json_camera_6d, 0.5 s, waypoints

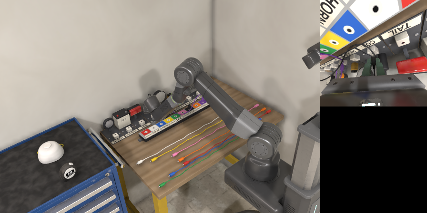R -39 28 1902, 0 19 98, -99 14 -2, 13. Base. Camera 1205, -9 -80 -59
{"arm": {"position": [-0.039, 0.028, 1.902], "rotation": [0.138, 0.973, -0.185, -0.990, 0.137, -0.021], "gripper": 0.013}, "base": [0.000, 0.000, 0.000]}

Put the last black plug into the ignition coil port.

{"arm": {"position": [-0.036, 0.046, 1.914], "rotation": [0.138, 0.973, -0.185, -0.990, 0.137, -0.022], "gripper": 0.000}, "base": [0.000, 0.000, 0.000]}
